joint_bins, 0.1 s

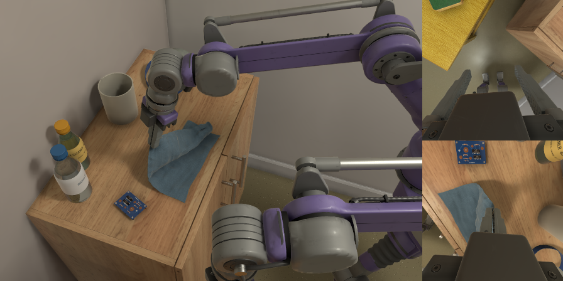R joints 26 36 94 4 70 -46, 579 -466 920, 20 -9 -98, 33 -93 15, 2. L joints -21 38 81 -3 82 21, 565 -46 975, 0 0 -100, 0 -100 0, 80. Torso joints 271. Camera 680 132 1686, -24 -56 -79, -92 38 1

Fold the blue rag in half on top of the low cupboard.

124 120 135 126 125 120 1 128 128 128 128 128 128 255 128
